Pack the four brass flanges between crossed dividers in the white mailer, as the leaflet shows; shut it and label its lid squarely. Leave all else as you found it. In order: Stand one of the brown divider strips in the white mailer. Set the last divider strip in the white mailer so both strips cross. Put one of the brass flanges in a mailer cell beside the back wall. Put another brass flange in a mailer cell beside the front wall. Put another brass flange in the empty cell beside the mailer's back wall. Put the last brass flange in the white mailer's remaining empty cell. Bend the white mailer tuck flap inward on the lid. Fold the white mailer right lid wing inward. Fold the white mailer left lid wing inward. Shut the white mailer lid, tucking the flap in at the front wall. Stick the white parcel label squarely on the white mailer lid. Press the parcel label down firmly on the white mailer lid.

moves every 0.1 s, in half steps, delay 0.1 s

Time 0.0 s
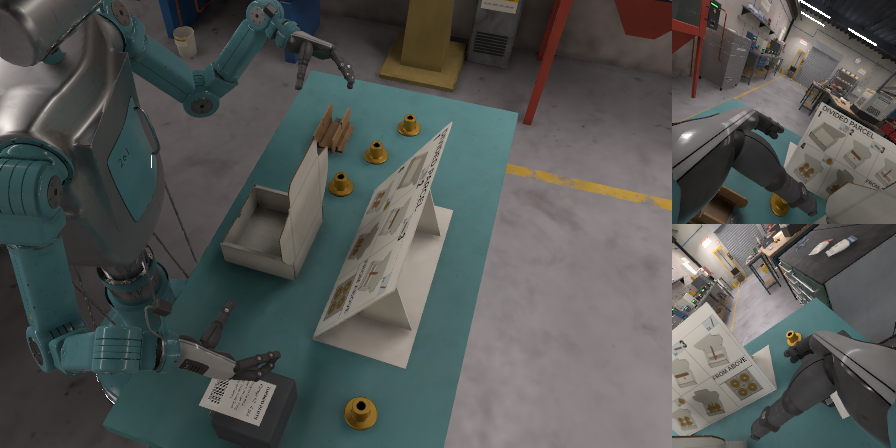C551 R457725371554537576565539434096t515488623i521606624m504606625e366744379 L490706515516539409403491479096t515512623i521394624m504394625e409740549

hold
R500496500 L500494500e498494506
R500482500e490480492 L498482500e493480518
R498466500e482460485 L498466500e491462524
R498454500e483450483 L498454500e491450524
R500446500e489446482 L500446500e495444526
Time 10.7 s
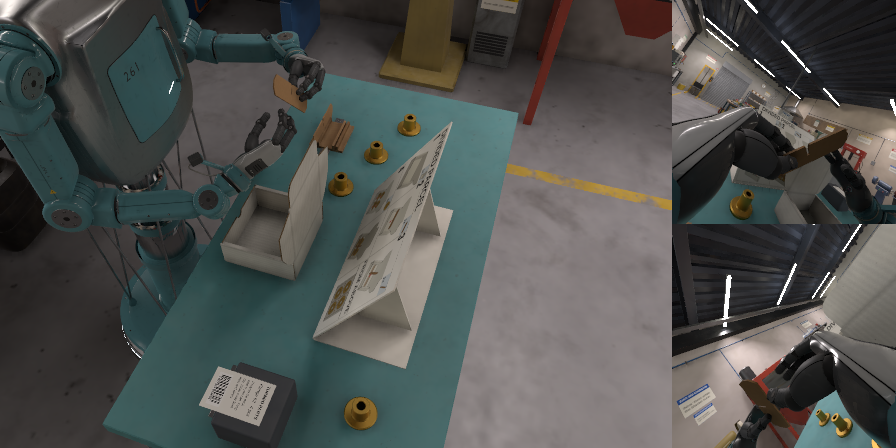C551 R463706487521479595590466472024t515527624i521566626m504566625e361724446 L475714516473508404410534528000t515461624i521448625m504448626e397722582

hold
hold
R503494522498502502500e502500496
R507488544e506500494
R508486552498502502500
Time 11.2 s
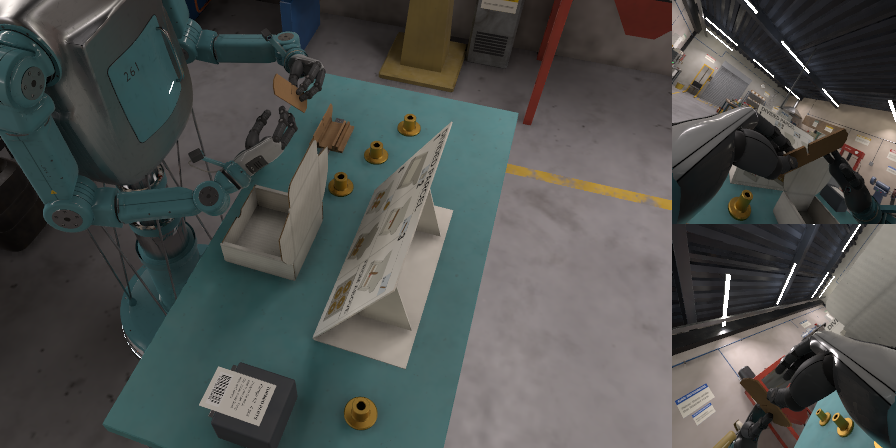C551 R464705492522480595590466472024t515527624i521566626m504566625e361724445 L475714516473508404410534528000t515461624i521448625m504448626e397722582

R508490548498500502500
R509490542
R509492536 Lt500490497i499505498
R505496522
hold
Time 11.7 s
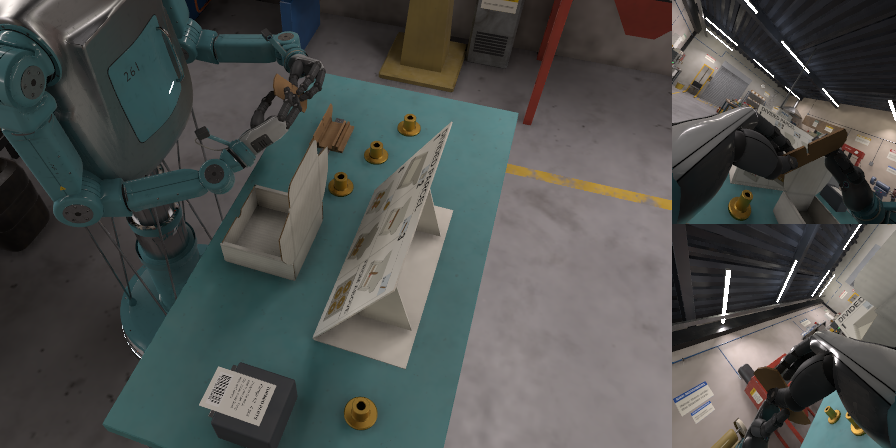C551 R466703502522481596590467472024t515527624i521566626m504566625e364724449 L475714516473508404410534528000t515461624i521448625m504448626e397722582

R500500500 L498500500
R500500500t500503500i500497500m500498500
Rt500506500i500494500m500496500
hold
Rt500505500i500494500m500496500
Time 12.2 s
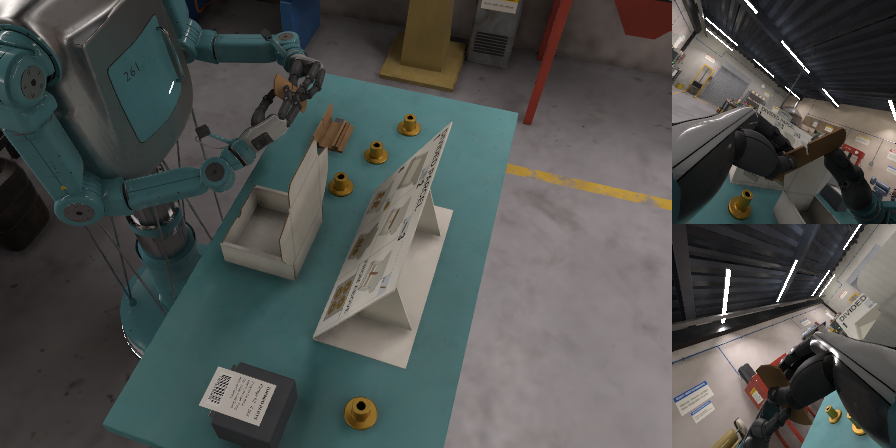C551 R466703502522481596590467472016t515532625i521561626m504563625e364724449 L475714516473508404410534528000t515461624i521447625m504448626e397722582

Rt500505500i500494500m500496500
Rt500505500i500494500m500496500
Rt500505500i500494500m500496501
Rt500505500i500494500m500496501
Rt500505500m500495500
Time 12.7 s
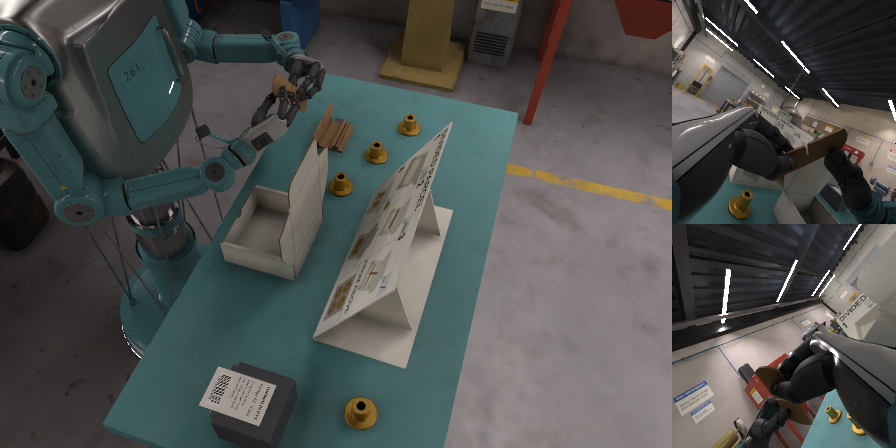C551 R466703502522481595590467472003t515538625i521554626m504558626e364724449 L475714516473508404410534528000t515461624i521447625m504448626e397722582

Rt500500499i500498499m500494499
Rt500503499i500495498m500499499 Lm501505497
Rt500507498i499493498m500499499
Rt501514496i499494498m500499499
Rt502517495i499494498m500498499
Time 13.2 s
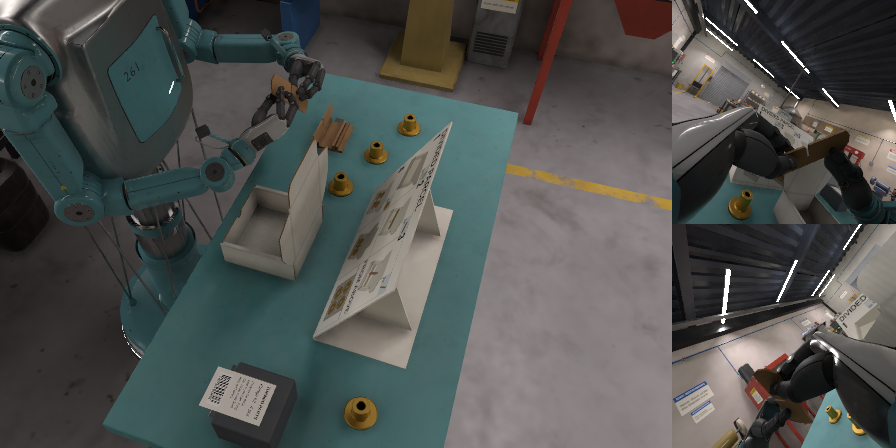C551 R466703502522481595590467472000t515538625i521551626m504554625e364724449 L475714516473508404410534528000t515461624i521447625m504447626e397722582

Rt502514495i499492497 Lt500493497i500504498m500504498
Rt501513496 Lt500498499i500502499m500501499
Rt501512496 Lt500501500i500499500m500499500
Lt500501500i500498500m500499500
Lt500502500i500498500m500498500
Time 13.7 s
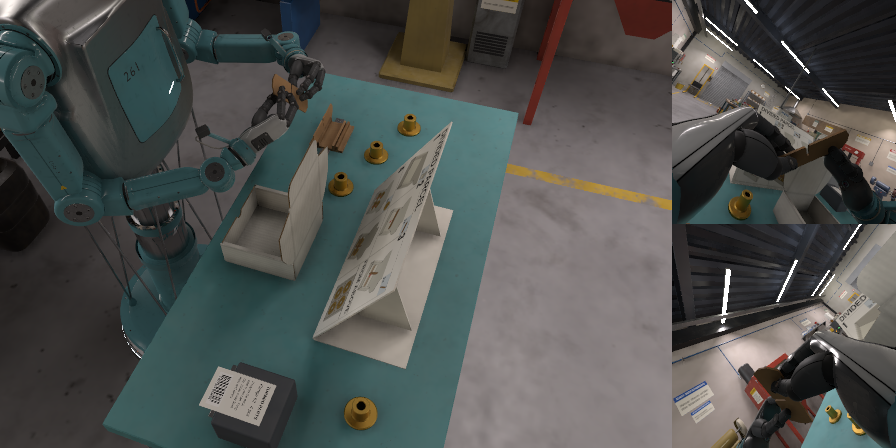C551 R466703502522481595590467472000t515539625i521552626m504554625e364724449 L475714516473508404410534528002t515463624i521446625m504446626e397722582

Lt500502500i500497500m500498500
Lt500506500i500494500m500492500
Lt500510500i500489500m500488500
Lt500508500
Lm500495499
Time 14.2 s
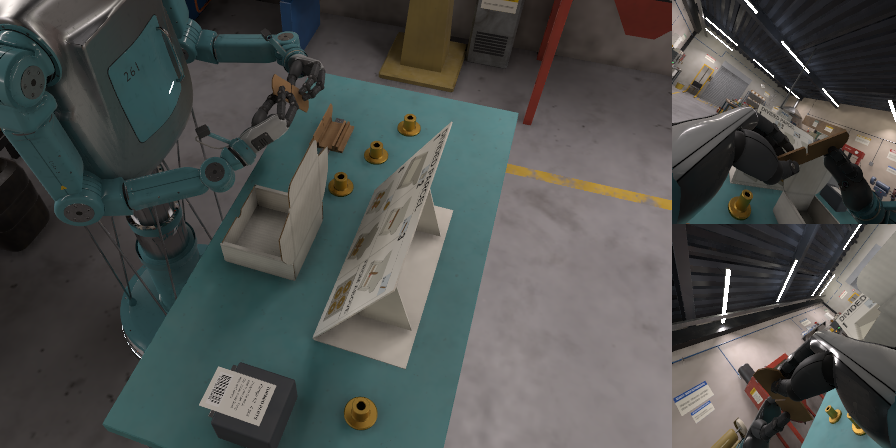C551 R466703502522481596590467472000t514539625i521552626m504554625e364724449 L475714516473508404410534528017t515470624i521438625m504437626e397722582

hold
hold
L502500504
L509498528
R500500498498500500500 L514496550502500500500
R496502488486498496500 L518502557508498500500
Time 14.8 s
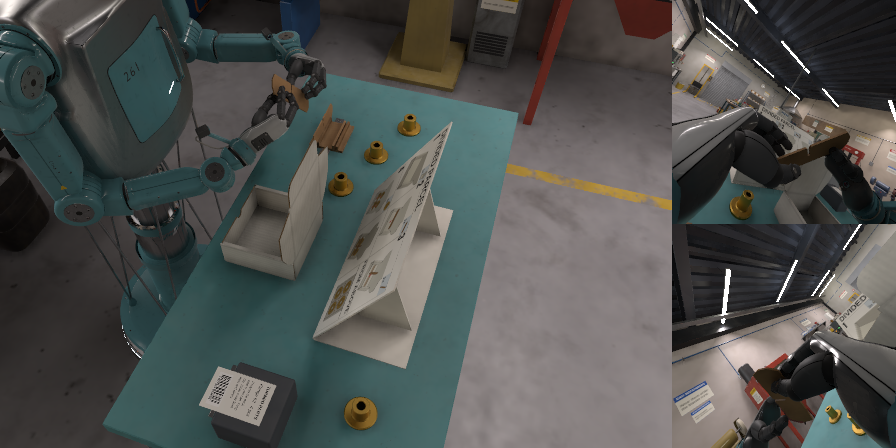C551 R466703502522481596590467472000t514539625i521552626m504554625e364724449 L476713520473508404410534528024t515473624i521434625m504434625e398721584

R491504478472494489500t502512496m500496498 L518510549514498498500
R489504470466492487500 L517520537524498499500
R489504470464490487500 L515528527532496501500
R489504474464490487500 L515532523536494501500
R489504474466490487500e516480426 L515532523538496499500
